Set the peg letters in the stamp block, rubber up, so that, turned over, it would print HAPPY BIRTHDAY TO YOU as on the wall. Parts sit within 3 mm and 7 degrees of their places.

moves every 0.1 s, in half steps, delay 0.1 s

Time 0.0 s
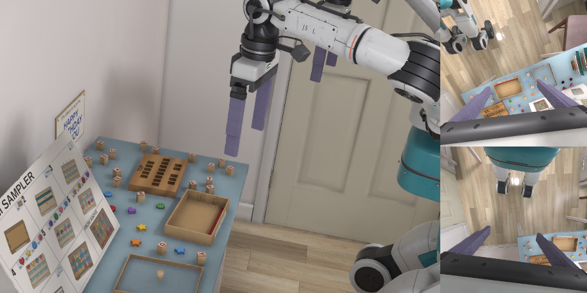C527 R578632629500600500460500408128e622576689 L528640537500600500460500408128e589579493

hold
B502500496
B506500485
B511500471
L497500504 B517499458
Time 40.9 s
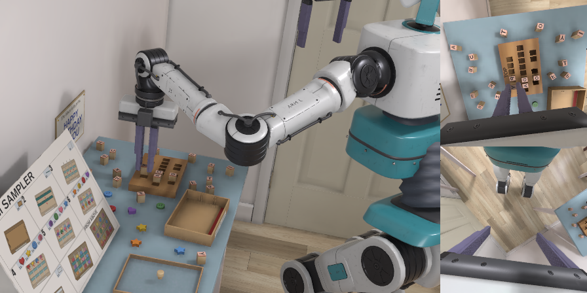C527 R583632687500600500420500441128e651576717 L476693592500600500599500487016e529641541

L499512503
L500516500
L502518499
L502520499
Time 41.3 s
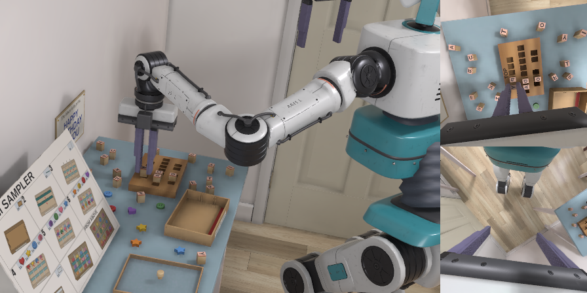C527 R583632687500600500420500441128e651576717 L476696592500600500599500487016e530642541

L504528498
L505534497
L505530497
hold
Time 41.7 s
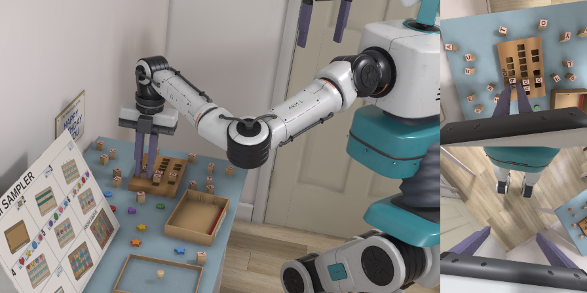C527 R583632687500600500420500441128e651576717 L476697592499600500599501487016e530643541

hold
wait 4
L504514498
L500504500501498497510
L500502500501498497507
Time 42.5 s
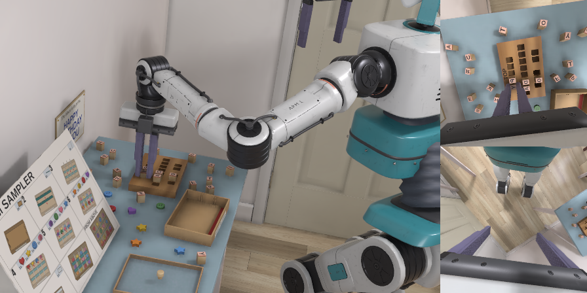C527 R583633687500600500420500441128e651576717 L476697592499600500599501487016e530643541

hold
hold
L500498500
L500488500
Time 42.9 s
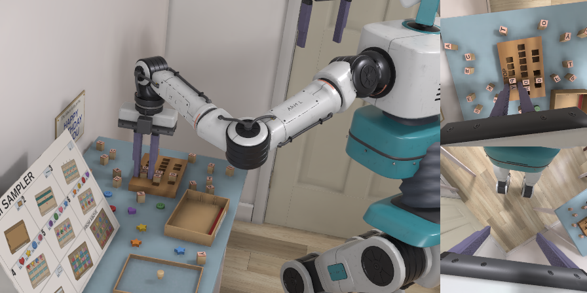C527 R583632687500600500420500441128e651576717 L476698592500600500599500488023e530643541

L501478502500502500500
L496468506500508500500
L490462511500518500500
L477474526500542500500
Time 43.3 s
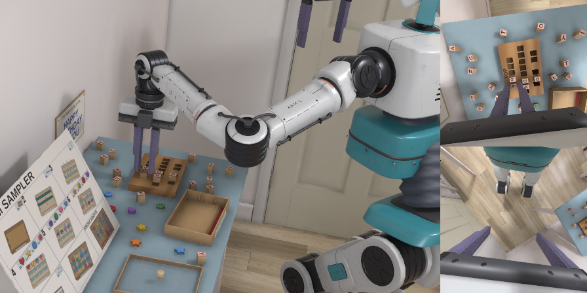C527 R583632687500600500420500441128e651576717 L476692593500600500599500483023e528639542

L467490542500564500500e461406521
L461498543500572500500
L460500541500572500500e463348553
L454498547500576500500e467376578
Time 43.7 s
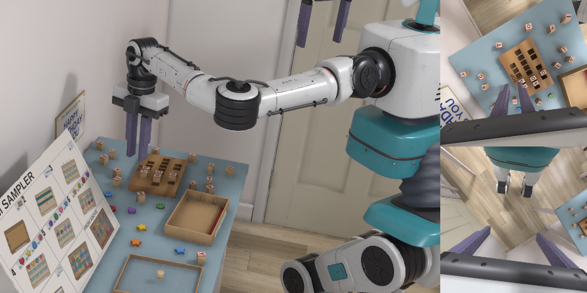C527 R583632687500600500420500441128e651576717 L468689601500600500580499440023e520612550

L450500557502586499500e467426593
L450502562503590501500
L453502558503588501500
L461502548501574502500
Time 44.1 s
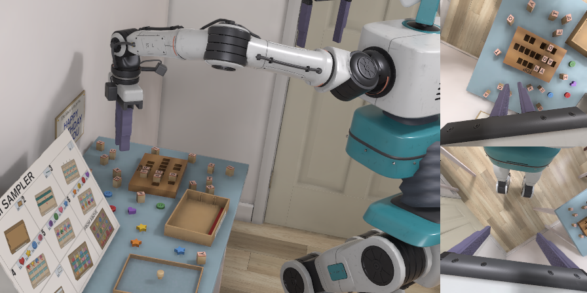C527 R583632687500600500420500441128e651576717 L458689613500600500527499404023e513601571

L474502533501550502500
L485508519501528502500
L494520505500512500500
L498526501
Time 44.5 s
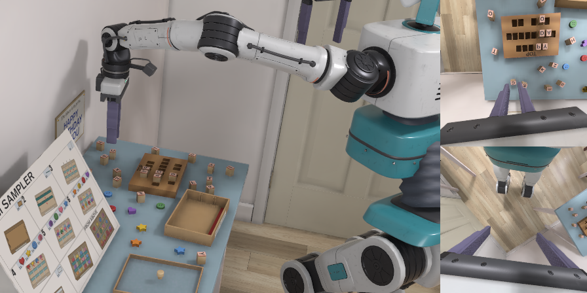C527 R583632687500600500420500441128e651576717 L453691620500600500494500400023e511602579

L499524498
L500516500
L500508500
hold
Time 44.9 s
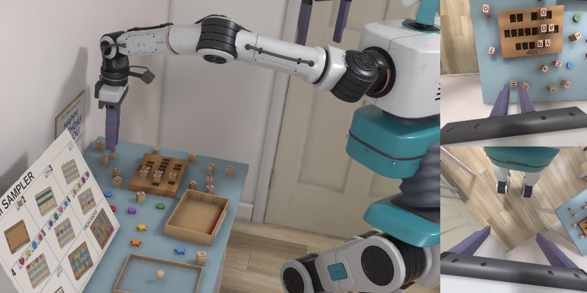C527 R583632687500600500420500441128e651576717 L452695620500600500494500400023e511604579

hold
hold
hold
L502508499
L504516500500502500500
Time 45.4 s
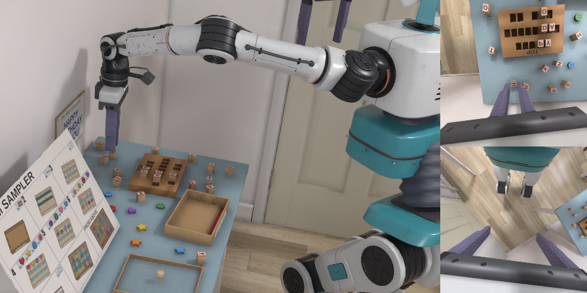C527 R583632687500600500420500441128e651576717 L453696620500600500494500400023e511604579

L502520499e501500506
L500518500501500502477e500494509
L500510500
L500502500500500500500
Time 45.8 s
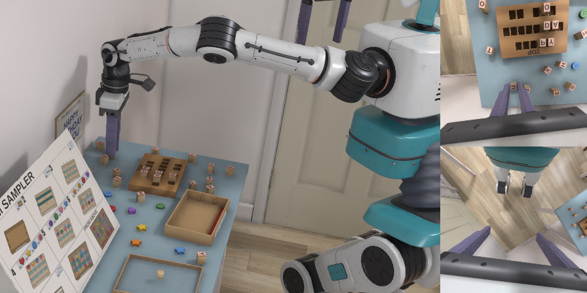C527 R583632687500600500420500441128e651576717 L453699620499600500493500400019e511604580

hold
hold
L500490500
L502476499
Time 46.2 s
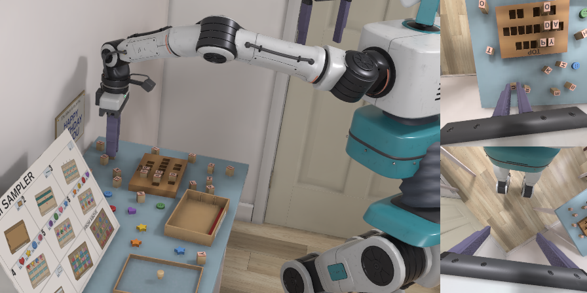C527 R583632687500600500420500441128e651576717 L453698620500600500493500400016e511603580

L505456496500494500500
L513444489500486500500
L535454472500462500500
L553476457499442498500
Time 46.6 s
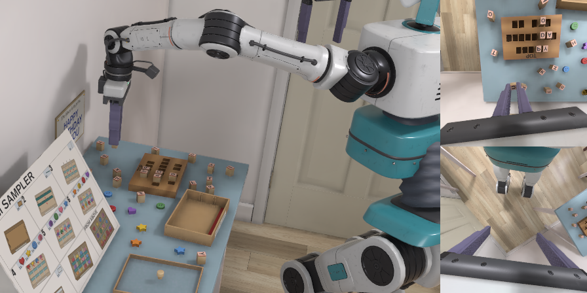C527 R583632687500600500420500441128e651576717 L457688616499600500508500400016e513598572

L552494460501446497500e521512423
L543500468499456498500e518524436
L535500472499462498500e515526448
L534500473499462498500e518532449
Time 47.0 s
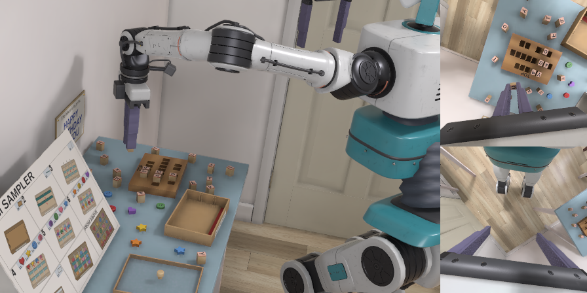C527 R583632687500600500420500441128e651576717 L466687609500600500543500410016e518602556

L535502472500462500500e519550447
L528500475500468500500e519544456
L522498485500476500500e513514476
L521498488499480498500e510480489
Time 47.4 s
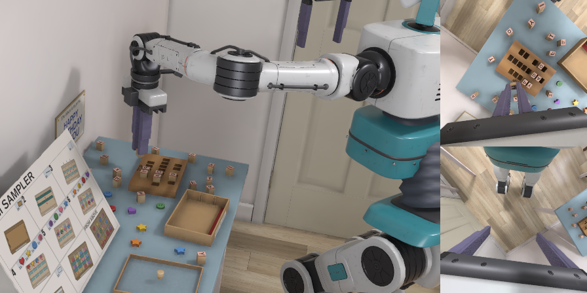C527 R583632687500600500420500441128e651576717 L473688604500600500564501423016e522610547

L520498486499482498500
L519500484500480500500
L517500485500480500500
L517500485500480500500
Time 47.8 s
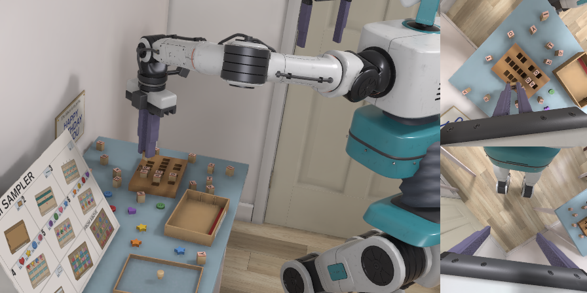C527 R583632687500600500420500441128e651576717 L477688601500600500575500434016e524601546

L519500484500480500500
L520498486500480500500
L523500482500476500500
L543500466500454500500
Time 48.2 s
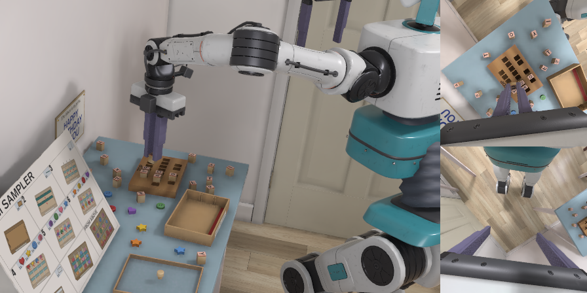C527 R583632687500600500420500441128e651576717 L482688597499600500585500447016e528594544

L562500450501432497500
L555498458501440497500
L534502475500464500500
L514512489500484500500
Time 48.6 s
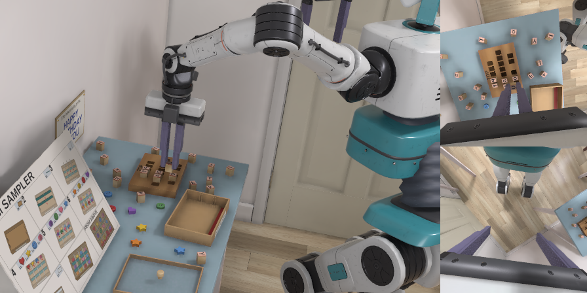C527 R583632687500600500420500441128e651576717 L493688589499600500599501486016e537582541

L503520496
L500522500499500498500
L500520500
L500512500
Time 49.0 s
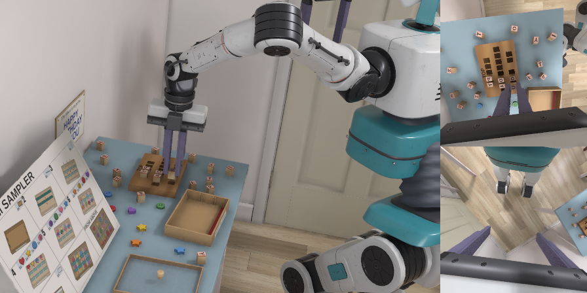C527 R583632687500600500420500441128e651576717 L493692588500600500599500488016e536584542

hold
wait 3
L500502500
L498506501
L500512500
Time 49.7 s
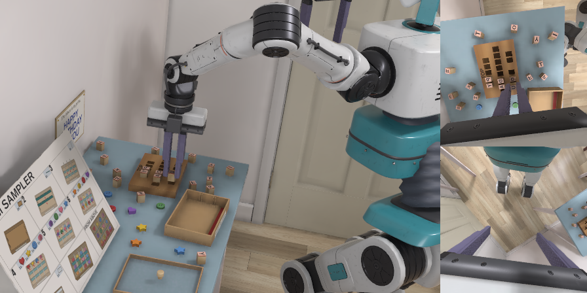C527 R583632687500600500420500441128e651576717 L493693588500600500599500487016e535584542

L500514500
L500518500
L503520501
L504528500
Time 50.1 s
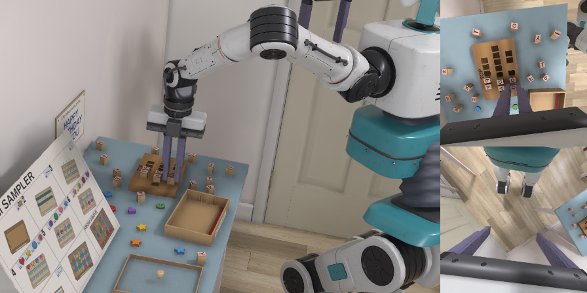C527 R583632687500600500420500441128e651576717 L493696588500600500599500488016e534585542

L508536498
L508532498
L508528498
hold
hold
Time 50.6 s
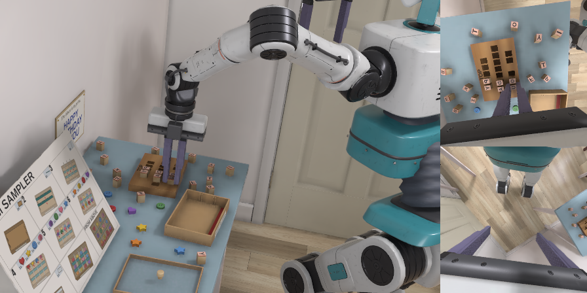C527 R583632687500600500420500441128e651576717 L493697588499600500599501488016e534586542

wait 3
L504516498
L502504499501500497510
L500502500501500497507
hold
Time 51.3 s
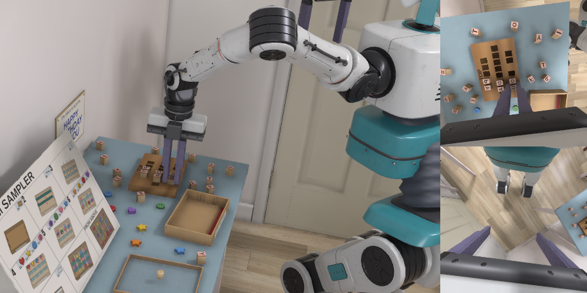C527 R583632687500600500420500441128e651576717 L493697588500600500599500488016e534586542

hold
L500498500
L502490499
L501480497
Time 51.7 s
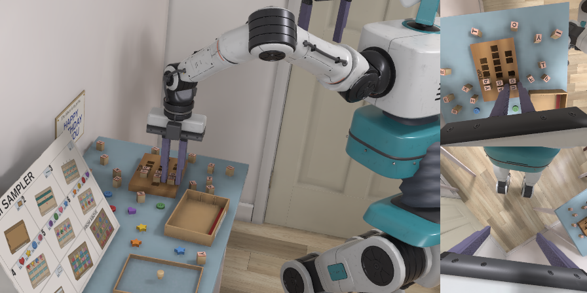C527 R583632687500600500420500441128e651576717 L493696588500600500599500488023e534585542

L502470490500498500500
L507464477500496500506
L517474447500492500500
L524490420500488500500
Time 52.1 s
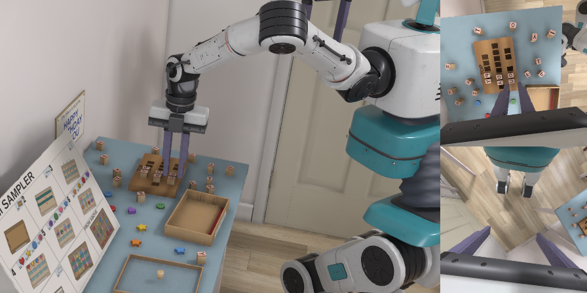C527 R583632687500600500420500441128e651576717 L495690582500600500600500491029e541579540

L531498398500486500500
L534500386500484500500
L537500382500482500500
L538500380499482498500
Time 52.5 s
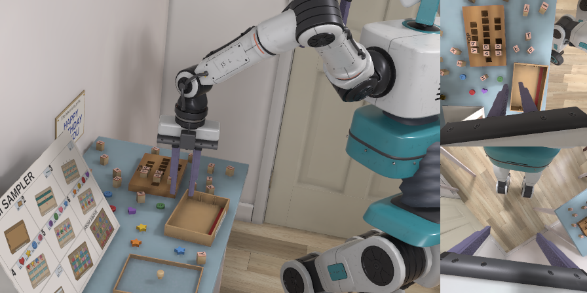C527 R583632687500600500420500441128e651576717 L503689554500600501600500505029e556574534

L538500380497482499500
L537500382497484499500
L534500390499484498500
L528500402499486498500
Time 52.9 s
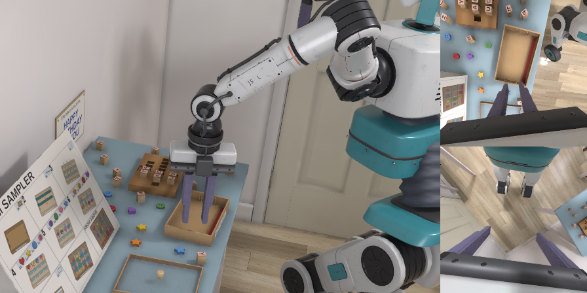C527 R583632687500600500420500441128e651576717 L510689532500600501599500516029e568574528

L522502430497490499500
L513504458498494501500
L505516482
L500526496
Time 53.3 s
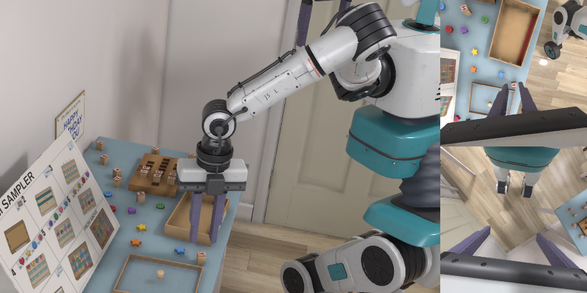C527 R583632687500600500420500441128e651576717 L514692521500600501598500521029e572576526

L498526501
L500518500
L500510500
hold
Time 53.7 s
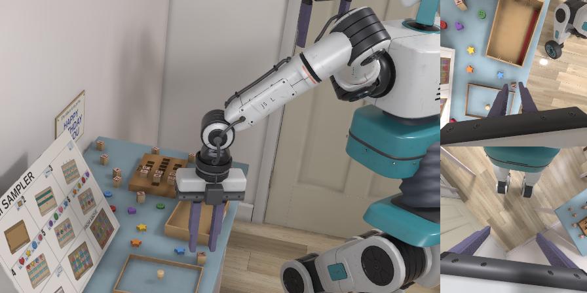C527 R583632687500600500420500441128e651576717 L514695521500600500598500521029e570578525

hold
hold
L500508500
L501516502
L499518503
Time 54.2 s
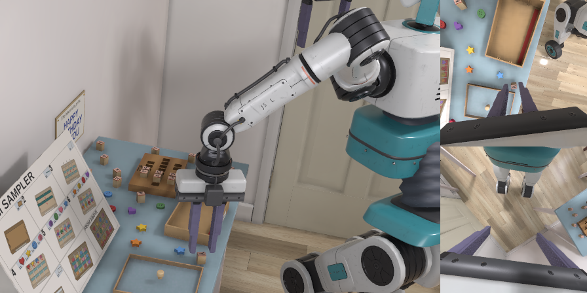C527 R583632687500600500420500441128e651576717 L514697521500600500598500521029e569578525

L498516501500498500471
L500512500
hold
hold
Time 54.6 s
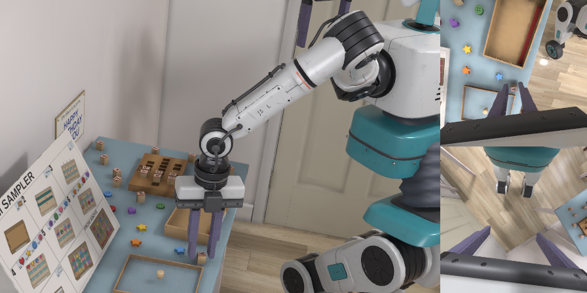C527 R583632687500600500420500441128e651576717 L514700521500600500597500522017e567580525

hold
hold
L500498500
L500488500
L500476500500502500500
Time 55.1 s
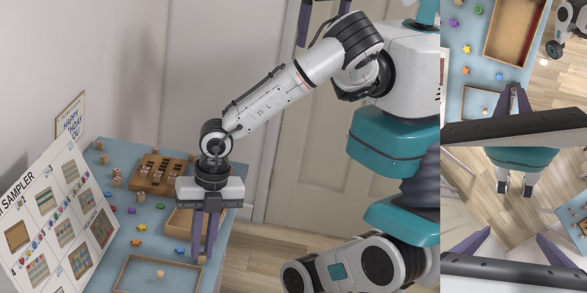C527 R583632687500600500420500441128e651576717 L514699521500600500598500522016e568579525

L499458503500506500500
L495444509500514500500
L489456523499536498500
L482478540499562498500
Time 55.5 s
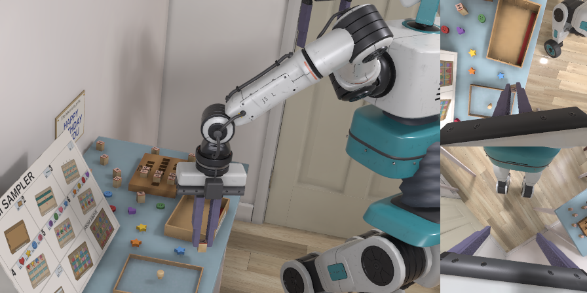C527 R583632687500600500420500441128e651576717 L512689524500600500600500508016e572575526

L474494552500582500500
L473498560500594500500
L470500563502598499500
L469500564502600499500
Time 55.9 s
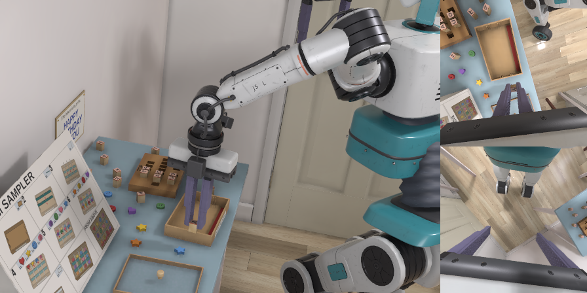C527 R583632687500600500420500441128e651576717 L506688536500600500581500442016e568580524

L470500563501600502500
L470500563501600502500
L470500561500600500500
L470502561500600500500
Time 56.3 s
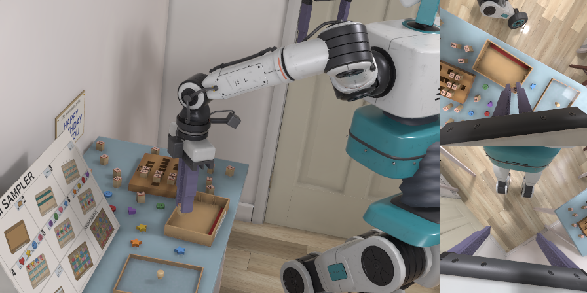C527 R583632687500600500420500441128e651576717 L501687549500600500527500404016e561586523

L470500563500600500500
L470500563501600502500
L470500563501600502500
L470500563500600500500
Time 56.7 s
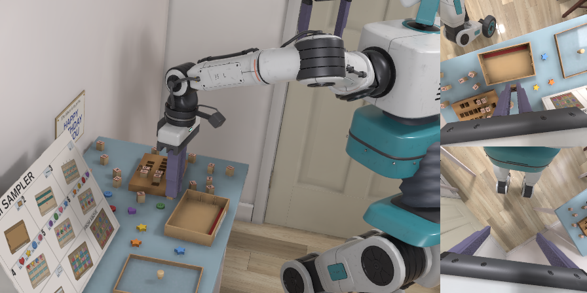C527 R583632687500600500420500441128e651576717 L494688563500600500451500413016e551593525

L468500562500600500500
L470500561501600502500
L470500559501594502500
L475500554500584500500
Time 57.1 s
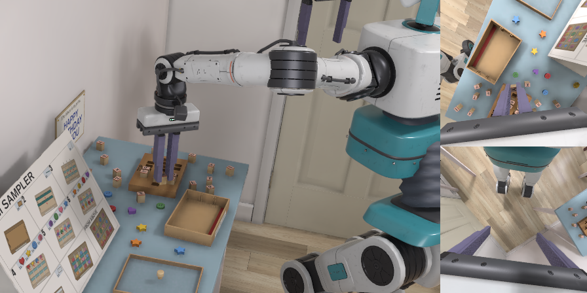C527 R583632687500600500420500441128e651576717 L487688577500600500404500471016e540600530

L482502537500562500500
L491502522501536502500
L495510509501516502500
L499520503
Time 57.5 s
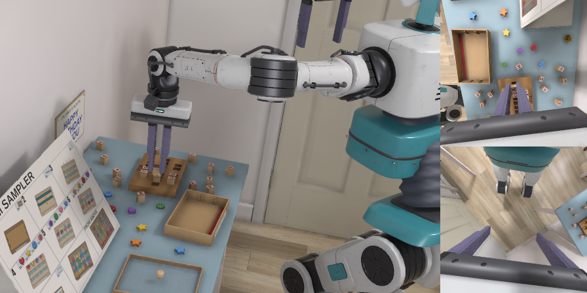C527 R583632687500600500420500441128e651576717 L484688584500600500401500511016e536603532

L500524500
L500520500500500500500
L500512500
hold
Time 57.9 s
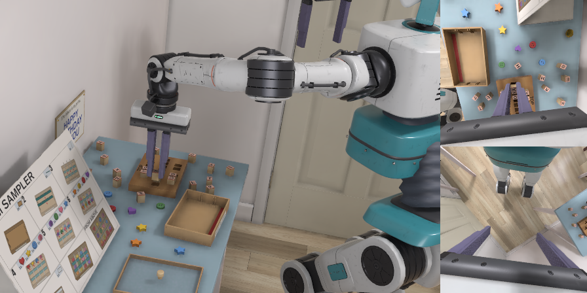C527 R583632687500600500420500441128e651576717 L484693584500600500401500512016e535604533

hold
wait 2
L500502500
L500506500
L502512499
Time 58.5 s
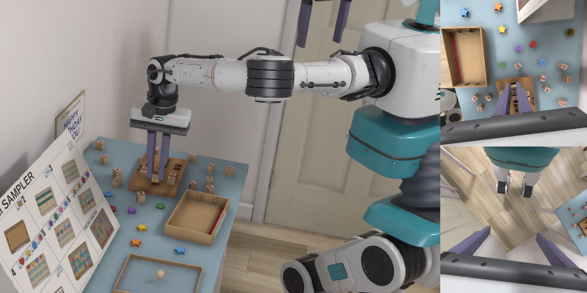C527 R583632687500600500420500441128e651576717 L484693584500600500401500512016e535604533

L501516502
L501518502
L502520499
L504528500
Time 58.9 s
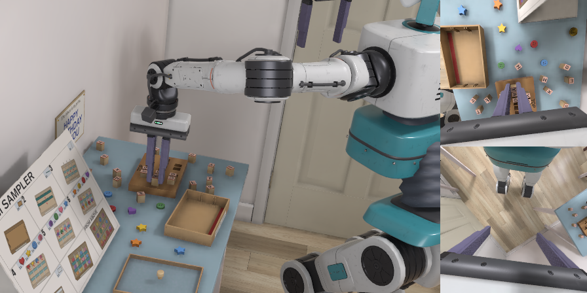C527 R583632687500600500420500441128e651576717 L484696584499600500401499512016e534604533

L507534501
L509532500
L507528501
hold
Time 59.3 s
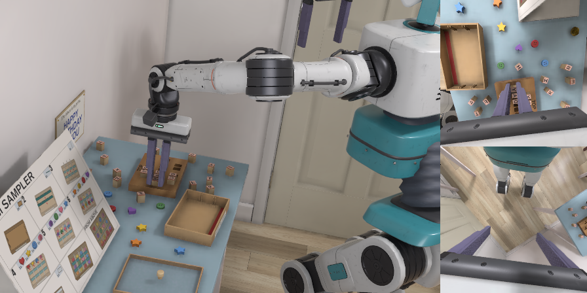C527 R583632687500600500420500441128e651576717 L484697584498600501401498512016e534604533

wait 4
L504514500
L502504499498502496510
L502502499498500496507
hold
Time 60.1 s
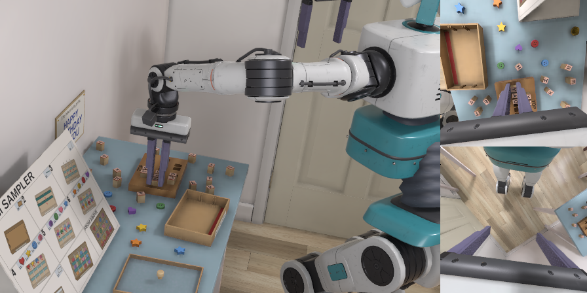C527 R583633687500600500420500441128e651576717 L484697584499600500401499512016e534605534

hold
L500498500
L500488500e503504496
L497478499
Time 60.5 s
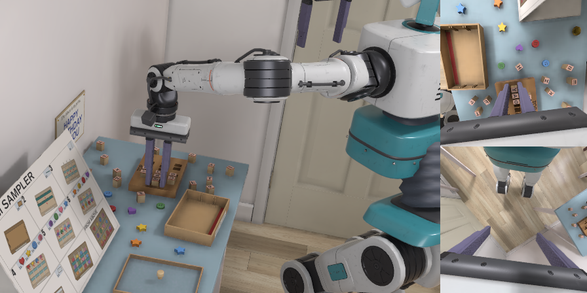C527 R583632687500600500420500441128e651576717 L484697584500600500401500512023e534605533

L494468492500490500500
L489462481500478500506
L479474466500458500500
L469490455500442500500
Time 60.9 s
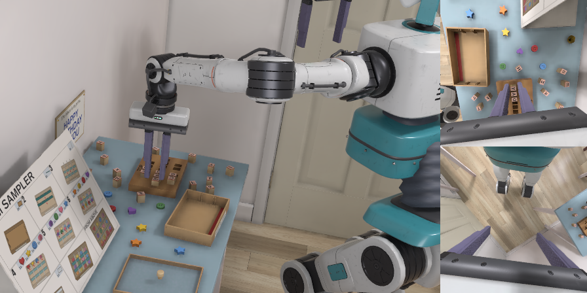C527 R583632687500600500420500441128e651576717 L482690581500600500400500499023e536603532

L472500456500446500500
L480504467500460500500
L490514483500480500500
L496526495500494500500
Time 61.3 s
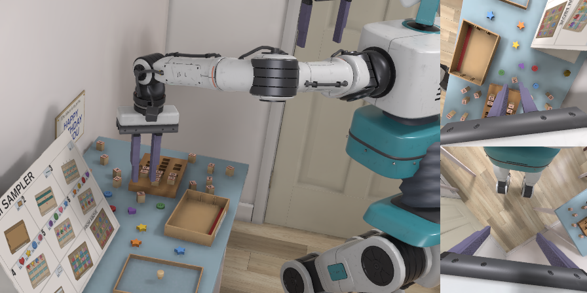C527 R583632687500600500420500441128e651576717 L477691573500600500407500464029e536603532

L500528500
L500520500
L500510500
hold
